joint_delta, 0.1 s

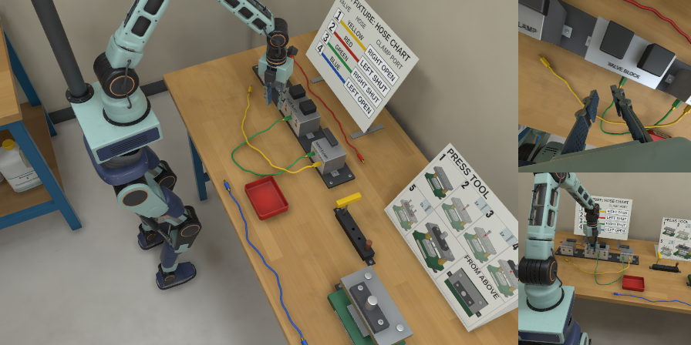R joints 0 31 -21 105 14 46 -61, 489 -140 115, 0 -1 -100, 55 -83 1, 30. Torso joints 409. Camera -121 -1124 1319, 29 51 -81, 88 -48 1

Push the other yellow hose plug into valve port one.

R463484529521484492490500
